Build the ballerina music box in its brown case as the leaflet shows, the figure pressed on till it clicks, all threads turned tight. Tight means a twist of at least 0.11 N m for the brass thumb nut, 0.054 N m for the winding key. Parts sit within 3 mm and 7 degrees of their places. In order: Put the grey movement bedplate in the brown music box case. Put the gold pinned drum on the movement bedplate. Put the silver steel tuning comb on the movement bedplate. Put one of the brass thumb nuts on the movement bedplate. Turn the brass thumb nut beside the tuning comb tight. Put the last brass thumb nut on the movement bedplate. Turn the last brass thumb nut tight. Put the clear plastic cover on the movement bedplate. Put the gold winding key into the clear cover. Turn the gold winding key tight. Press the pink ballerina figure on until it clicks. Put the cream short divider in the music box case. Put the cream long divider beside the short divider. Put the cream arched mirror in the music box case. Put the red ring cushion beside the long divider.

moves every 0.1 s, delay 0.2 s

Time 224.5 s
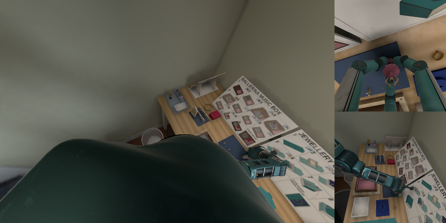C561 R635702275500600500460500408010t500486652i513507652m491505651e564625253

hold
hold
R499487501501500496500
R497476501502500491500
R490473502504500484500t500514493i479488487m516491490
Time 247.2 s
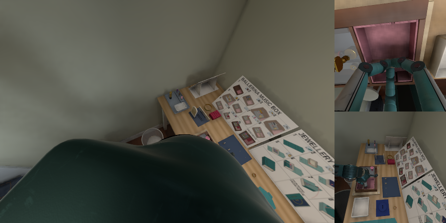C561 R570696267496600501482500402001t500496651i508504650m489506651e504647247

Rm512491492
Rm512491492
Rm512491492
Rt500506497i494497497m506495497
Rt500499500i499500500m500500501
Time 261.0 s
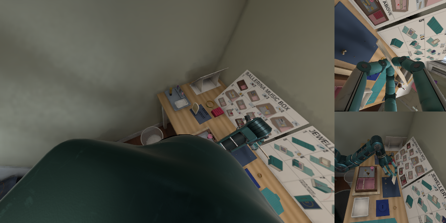C561 R618652284567569472537437432000t500493651i510506653m494503652e539639264

R467506474518533507500
R464506478518533508500
R462507482519532509500
R461507487519532510500
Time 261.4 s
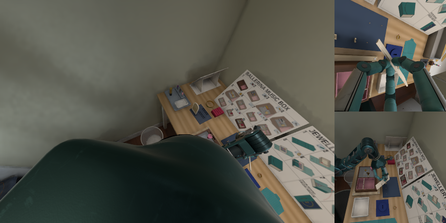C561 R605655272544583466504460408000t500493651i510506653m494503652e534642258

R460507491519531510500
R461508496519530510500
R464510499518527510500
R472514501513520508500
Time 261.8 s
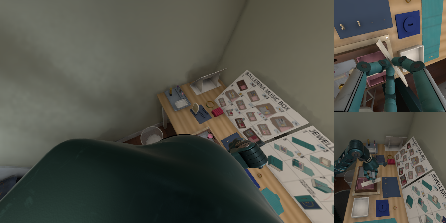C561 R587658267518596477465484408000t500493651i510506653m494503652e526645252

R481516501509513505500
R490511501505507503500
hold
hold
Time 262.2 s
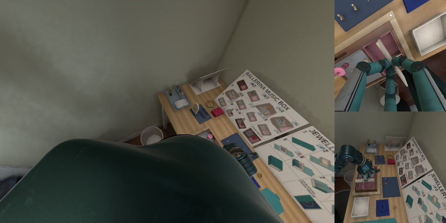C561 R577664268504600492443495418000t500493651i510506653m494503652e515647249

hold
R500503500
R500509500e499508500
R500516500e500517500
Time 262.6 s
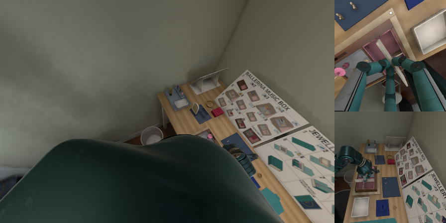C561 R576664268504600492442496419000t500493651i510506653m494503652e513647248

R500518500e502521500
R500514500e501516500
R500507500e500508500
hold
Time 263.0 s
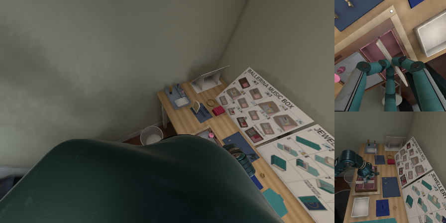C561 R576664268504600492442496419000t500493651i510506653m494503652e513646248

hold
R500501500
R500503501499501502500
R501505502498501503500
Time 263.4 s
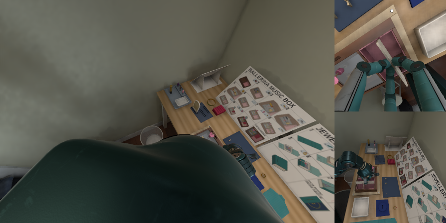C561 R576664268504600492442496419000t500493651i510506653m494503652e513647248

R501505502498501503500
R501506501499501502500
R500506500500500502500
R500506500
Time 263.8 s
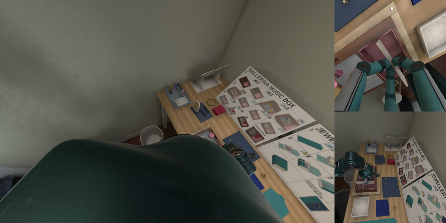C561 R576666268500599490441492419000t500493651i510506653m494503652e514647249

R500505500
R500504500
R501502500
R501502500
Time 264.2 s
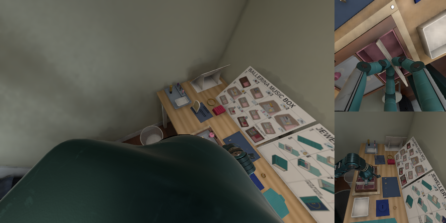C561 R576668268498599490442491419000t500493651i510506653m494503652e514647249

R501501501
R501501501
R500501500500500499500
R500502500500500498500
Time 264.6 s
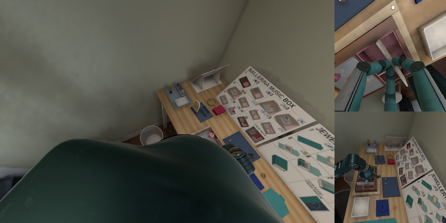C561 R577669268498599490442491419000t500493651i510506653m494503652e514647248

R499503500501500497500
R499504500
R499505499501500498500
R499506499
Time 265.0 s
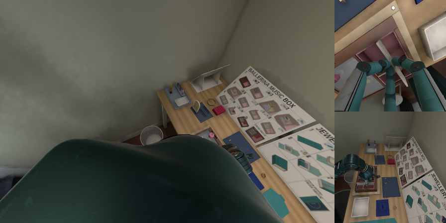C561 R577670268501600491441493419000t500493651i510506653m494503652e512647248

R499506500
R500506500
R500506500
R500506500
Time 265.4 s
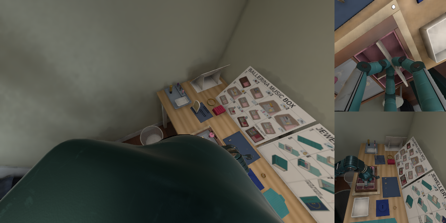C561 R576672268502600491441495419000t500493651i510506653m494503652e509647247

R500506500
R500506500
R500506500
R500505500
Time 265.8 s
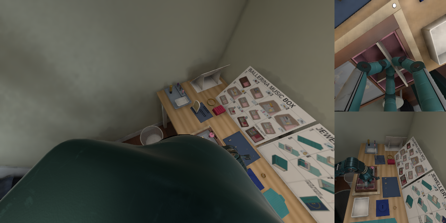C561 R576675268502600491441494419000t500493651i510506653m494503652e508647247

R500505500
R500504500
hold
hold
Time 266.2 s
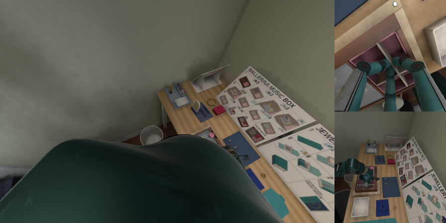C561 R576677268502600491441494419000t500493651i510506653m494503652e506647247

Rt500511494i482490489m515491490
Rt500505497i488493493m508495494
Rt500496500i498499498m498501499
Rt500492502i502501500m493504501
Rt500492502i502501500m493504502
Rt500493502i502501500m492505502
R499501500t500498500m492505502
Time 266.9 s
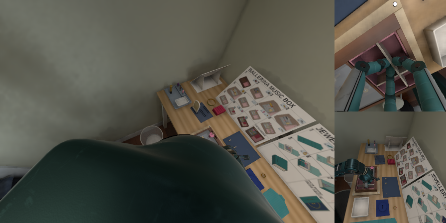C561 R576677268503600491441495419005t500490651i512507653m493504651e506647247

hold
Rm491505503
Rt500501500
Ri499500500m490506504
R498497500
R498486500m490506504
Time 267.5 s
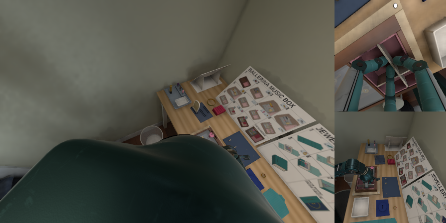C561 R577677268503600491441495419012t500485652i513508653m490506651e506647247

R499474504500499500500
R504466512501497500500m499501501
R508464522501495501500m505497499
R510467533501493502500m506496498
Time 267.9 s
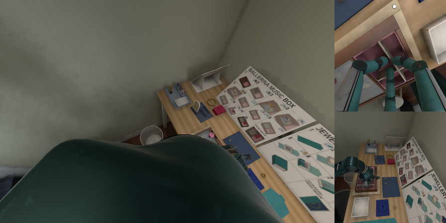C561 R577672269502600491442494419018t500485653i513507653m481511654e510647248

R510471541501492502500
R508475546501491502500
R505478548502491502500
R501481549502491502500
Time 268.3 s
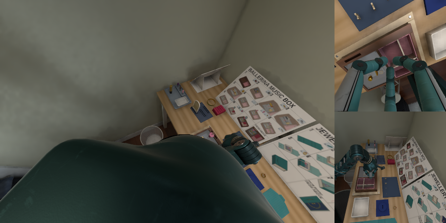C561 R580658281502600493449495414014t500485653i513507653m486508653e525645254

R498484550502491502500
R495486551502491502500
R491486550502491502500
R488487550501491502500
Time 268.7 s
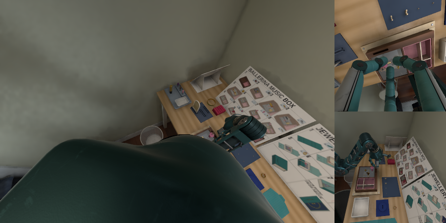C561 R581650302500600495461495408014t500485653i513507653m487508653e536640265

R485488549501491502500
R481490548501492502500
R478491547502492502500
R475493546502492502500
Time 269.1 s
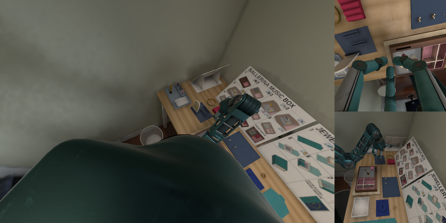C561 R576644323497600495474495404014t500485653i513507653m487508653e540634278

R473495544501492502500
R471499541501492502500
R472503537501493502500
R475509529501494502500
